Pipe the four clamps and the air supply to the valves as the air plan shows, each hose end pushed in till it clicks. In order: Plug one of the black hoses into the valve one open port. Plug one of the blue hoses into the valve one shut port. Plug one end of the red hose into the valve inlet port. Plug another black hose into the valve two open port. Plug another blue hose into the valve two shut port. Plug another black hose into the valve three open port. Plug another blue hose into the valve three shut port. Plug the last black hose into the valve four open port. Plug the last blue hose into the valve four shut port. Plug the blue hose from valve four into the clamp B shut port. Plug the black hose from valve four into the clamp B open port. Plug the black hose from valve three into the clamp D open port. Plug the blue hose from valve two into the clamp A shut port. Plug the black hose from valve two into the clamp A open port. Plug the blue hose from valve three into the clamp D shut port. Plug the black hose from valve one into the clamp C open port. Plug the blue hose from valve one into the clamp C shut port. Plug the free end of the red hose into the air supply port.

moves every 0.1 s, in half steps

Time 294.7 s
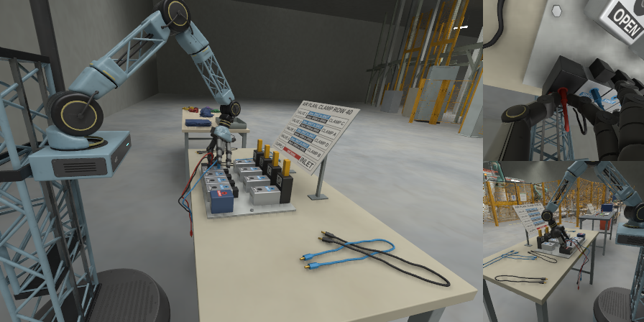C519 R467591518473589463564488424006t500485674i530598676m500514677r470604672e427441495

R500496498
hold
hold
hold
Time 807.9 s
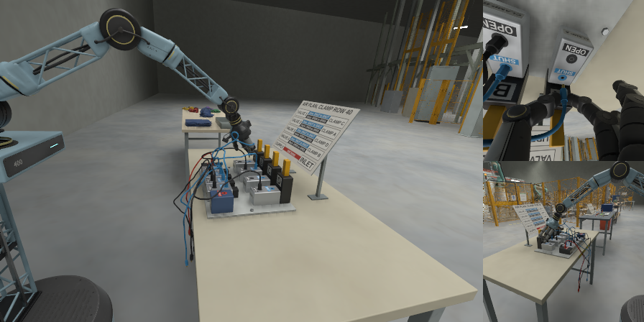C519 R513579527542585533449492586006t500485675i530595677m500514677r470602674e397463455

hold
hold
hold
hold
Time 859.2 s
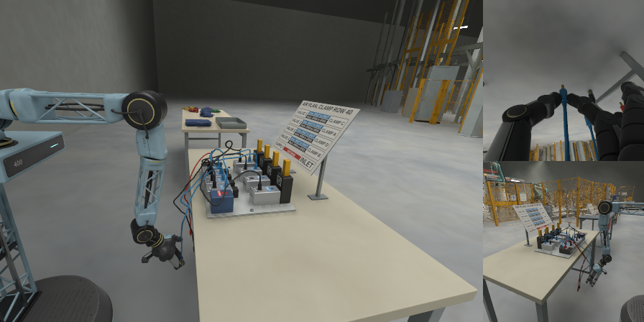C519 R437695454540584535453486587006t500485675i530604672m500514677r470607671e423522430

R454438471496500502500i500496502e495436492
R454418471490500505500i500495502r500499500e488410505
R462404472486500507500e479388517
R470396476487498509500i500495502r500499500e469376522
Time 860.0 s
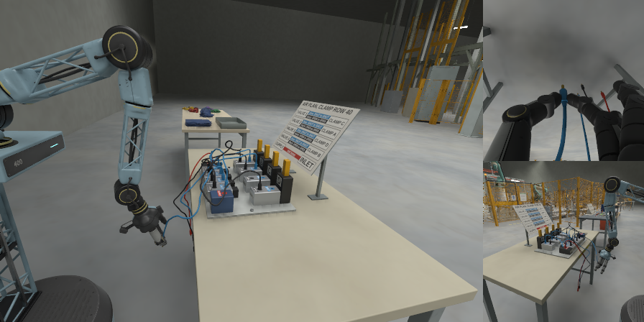C519 R423656443531592522453495588006t500485675i530595676m500514677r470600674e411477435

R483400483487500511500r500496501
R487398485487500509500r500496502
R493396484486498507500
R499394488488498507500
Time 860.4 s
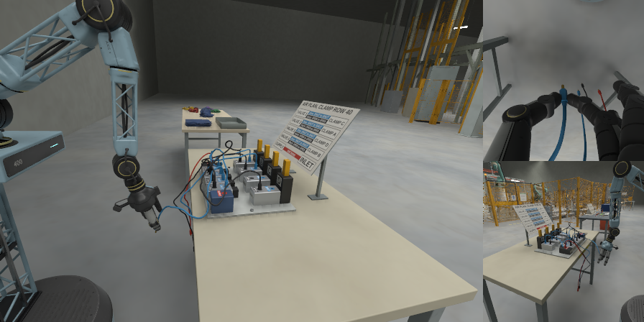C519 R420634440526596513452501588006t500485675i530595676m500514677r470595676e395452435

R509392491490500505500
R522390493490500501500
R528386498492498497500
R534382500494498494500
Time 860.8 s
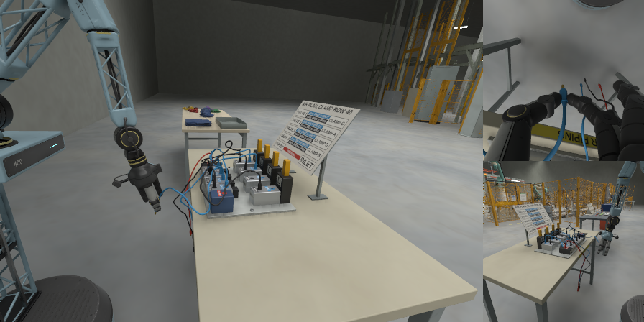C519 R423610438526596507452506587006t500485675i530595676m500514677r470594677e376432430

R540380499494500494500
R544374501496500496500
R546370501498498496500e404444440
R546366497498498496500e405452454
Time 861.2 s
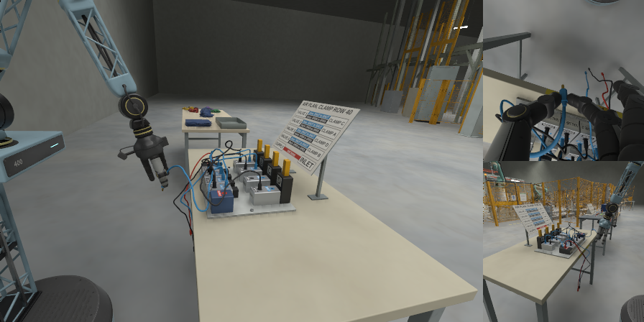C519 R432584438529596504451511587006t500485675i530595676m500514677r470594677e355418420

R544366501500498496500e411460464
R544368501500498496500
R544374499502496496500
R538388500504496498500
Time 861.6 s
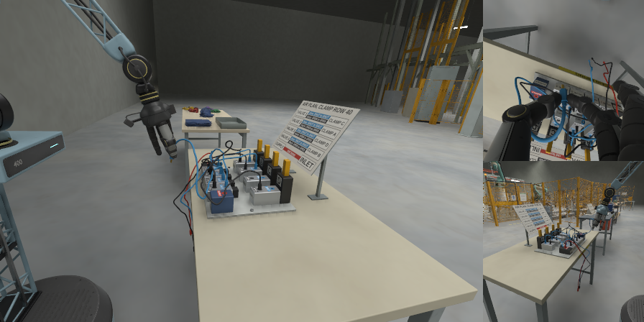C519 R439559438532595504450513586006t500485675i530595676m500514677r470594677e337410414

R532410500504496498500
R524436500504496498500
R516462499504498500500
R508484499
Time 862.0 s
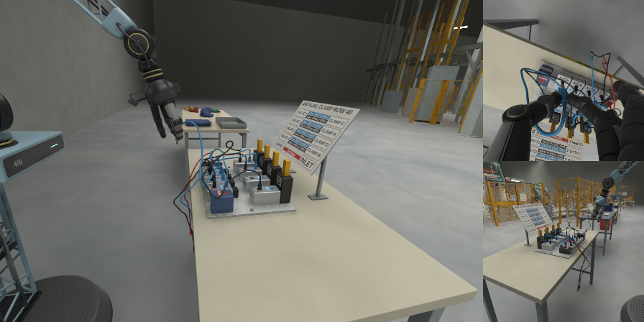C519 R445541438533594508448511585006t500485675i530595676m500514677r470594677e331408412

hold
hold
hold
hold
R516498497504498498500
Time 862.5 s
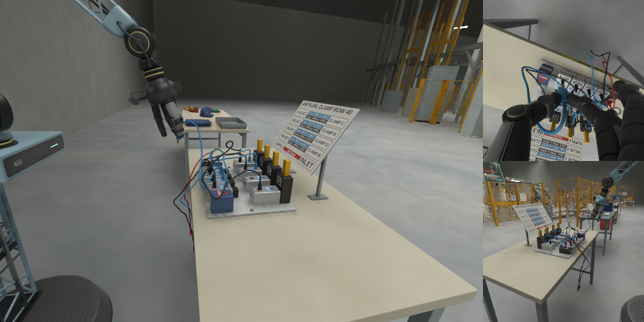C519 R446540438533594508448511585006t500485675i530595676m500514677r470594677e331408412

R534496494508498497500
R563494488510496499500
R587490486510494499500
R611488483512494497500
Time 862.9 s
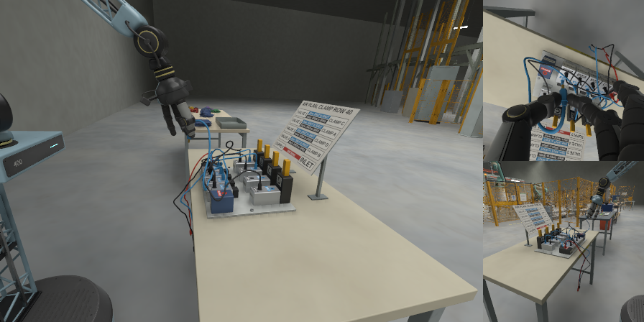C519 R458539436533593515446506584006t500485675i530595676m500514677r470594677e340412407

R625488482512494497500
R631492483512492497500
R632496491514492497500
R628506502514494497500
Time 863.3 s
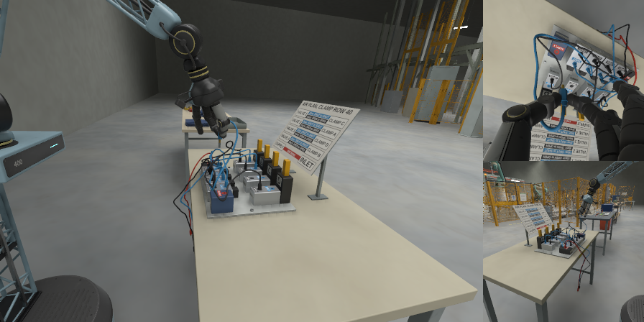C519 R482537433532592524441500581006t500485675i530595676m500514677r470594677e361423398

R623516512514494495500
R616528527514494495500e597576484
R610536533514494495500e594580496
R599546536512494493500e586582498
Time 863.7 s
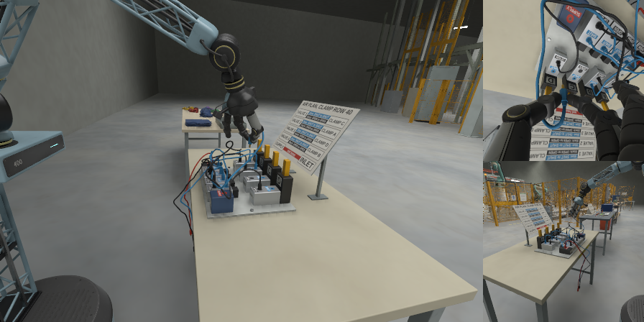C519 R511542437531588535437491577006t500485675i530595676m500514677r470594677e383440394

R584560533510496493500e576582497
R566572528510498493500e564576496
R550580525
R535584522504500496500
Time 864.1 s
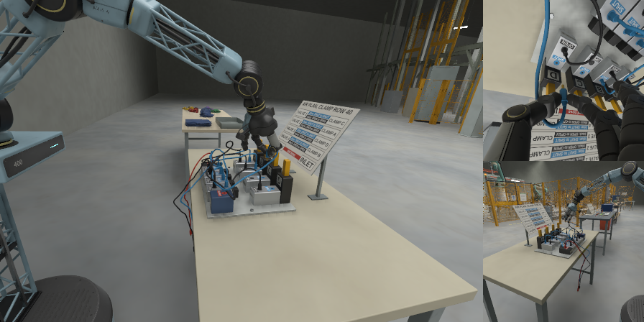C519 R526557443532585541435488575006t500485675i530595676m500514677r470594677e398457394

R529582520
R523574515
R519564511
R512550507
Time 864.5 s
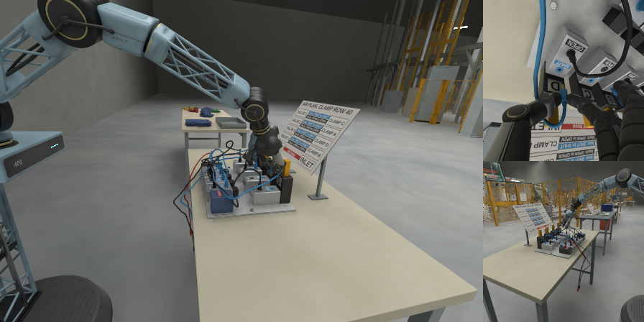C519 R532571446533585542435488575006t500485675i530595676m500514677r470594677e406468395

R508538503
R504526502
R502516502
R502508502
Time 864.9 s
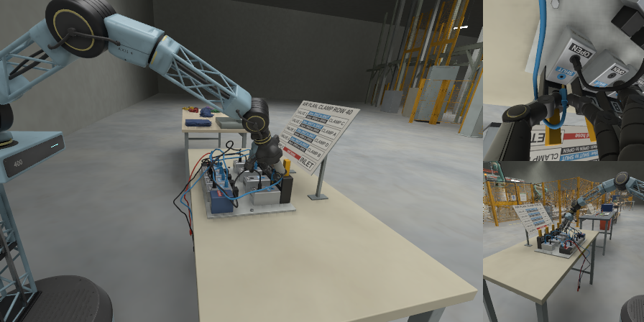C519 R533579447533584542435488575006t500485675i530595676m500514677r470594677e408472395

hold
hold
hold
hold
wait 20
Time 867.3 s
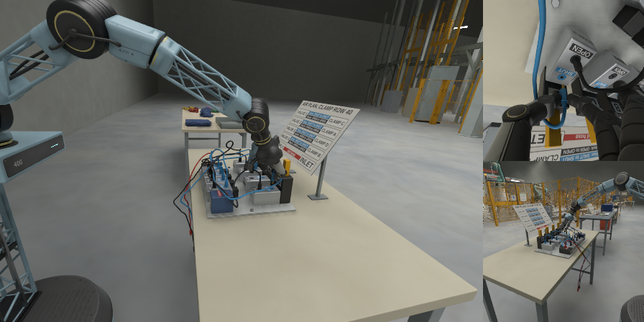C519 R534580447534584542435488575006t500485675i530595676m500514677r470594677e408473395

R496508498500500498500
R492516495502500494500
R491518493501502492500
R493518492501502492500
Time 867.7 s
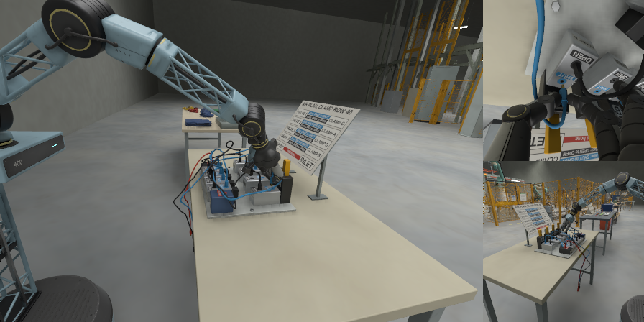C519 R532582446537583542435490575006t500485675i530595676m500514677r470594677e407472392

R498514500
R504510504
R507506508
R507506508
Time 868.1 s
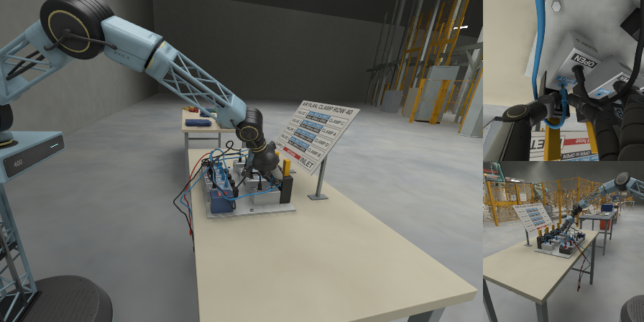C519 R533585447538582542435491576006t500485675i530595676m500514677r470594677e408473392

R506504504
R504504502
R500506500
R500508500
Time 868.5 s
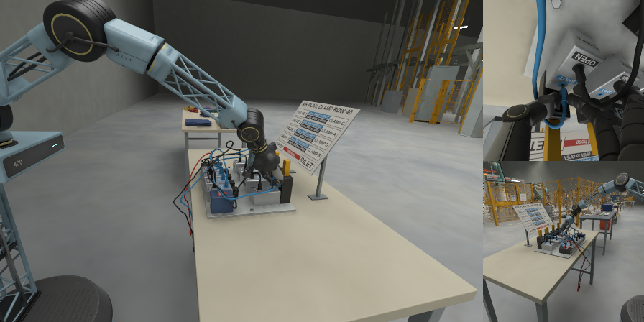C519 R533585447538582542435491576006t500485675i530595676m500514677r470594677e408474392

R498510500
R498512498
hold
hold
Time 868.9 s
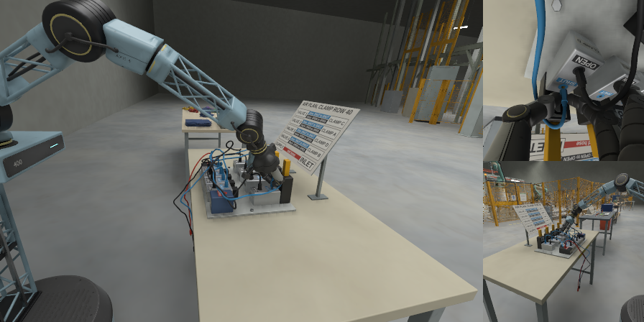C519 R533586447538582542435491576006t500486675i530595676m500514677r470594677e408475392

hold
hold
R500514502
R500522502
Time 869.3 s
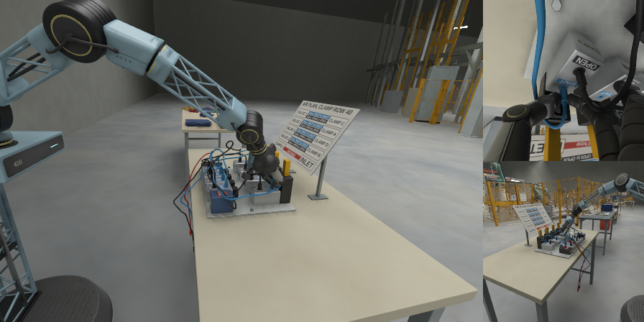C519 R533587447539582542435491576006t500486675i530595676m500514677r470594677e409475391

R500526502
R500530502
R500534502
R500530502
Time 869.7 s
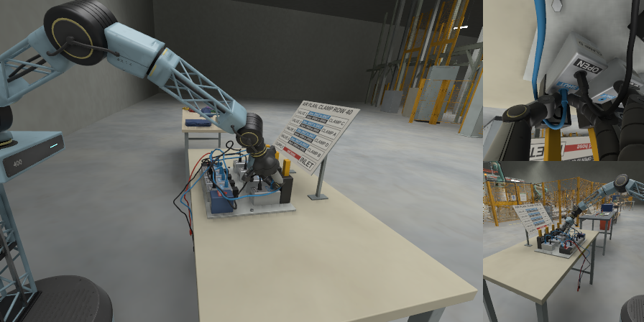C519 R534589447539582543435491576006t500486674i530595676m500515677r470594677e409476391

hold
hold
R498516502
R498506502
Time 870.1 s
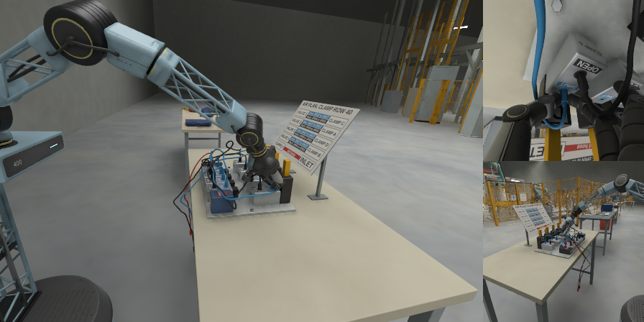C519 R533588447539582543435491576006t500486674i530595676m500515677r470594677e409476391

R498500502
R498496502
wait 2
Rt500527486i500502499m500458474r500503498
R500496500498500500500t500512494i500512494m500476488r500515492
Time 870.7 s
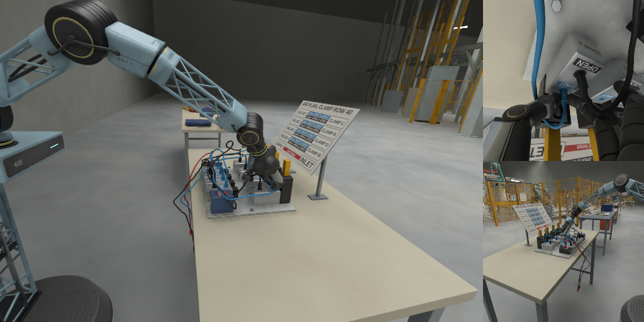C519 R533588447538582542435491576006t500485675i530596675m500514677r470595676e409476392

Rt500495500i500522487m500500499r500524486
R498492500498500500500t500489501i500520487m500509501r500521486
R496482496t500489501i500518487m500511501r500514489
R492470493498500500500t500491501i500512490r500509492
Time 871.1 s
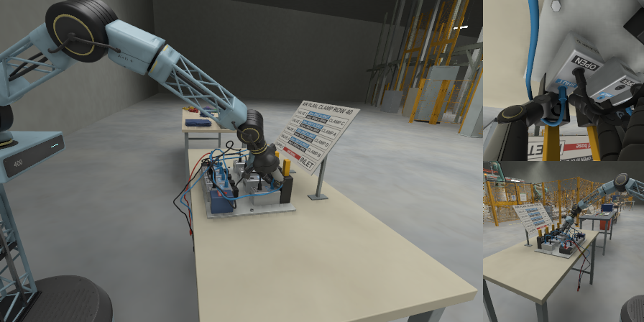C519 R533587447538583541435492576017t500479675i530616663m500519678r470617663e408474393

R487450483t500493501i500506495m500503500
R484430469498500502500e470448494
R476416445e461440481
R471410428t500499500e452440463
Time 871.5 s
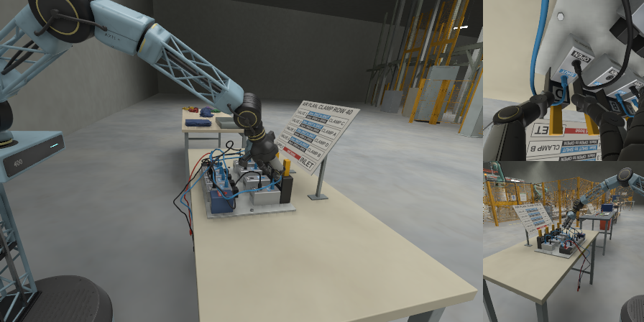C519 R529573441537584540435493576029t500472676i530625656m500524678r470624657e402464391

R468412408e447444449
R461420396502500502500t500502500e444450441
R459434394t500503500e444460438
R461444396504498500500e448468441
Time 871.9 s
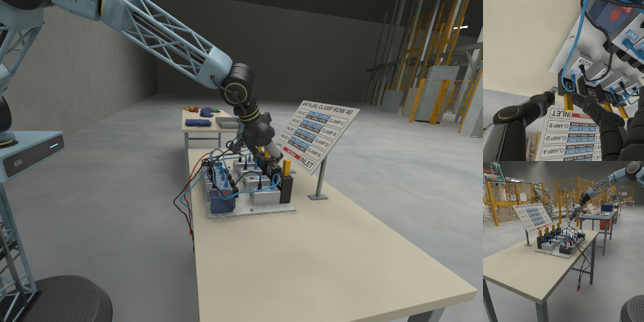C519 R521556420538583540436492576028t500472676i530625656m500524678r470624657e390452379

R471458420504498498500e459478453
R481472447504500498500
R490488477
hold
